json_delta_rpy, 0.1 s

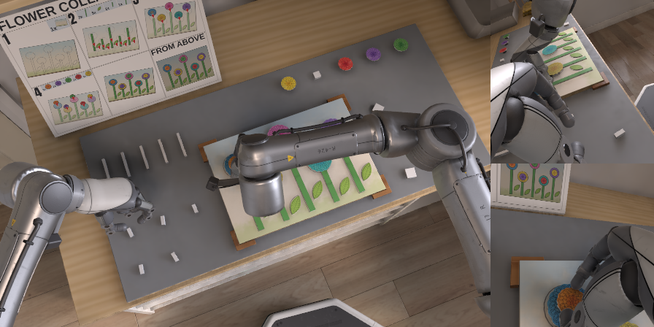R 595 135 41, 11 26 -96, 92 -40 0, 14, tips 16 29 122, 18 71 124, 7 47 76, -11 45 67. L 485 362 149, -28 -5 -96, -18 98 0, 9, tips 17 -33 122, 18 -69 124, 7 -47 80, -11 -43 71. Base. Camera 250 194 1089, 31 -7 -95, -24 -97 0

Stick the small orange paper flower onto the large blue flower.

{"right": {"position": {"x": -0.1, "y": 0.3, "z": -1.2}, "grip": 0.10}}
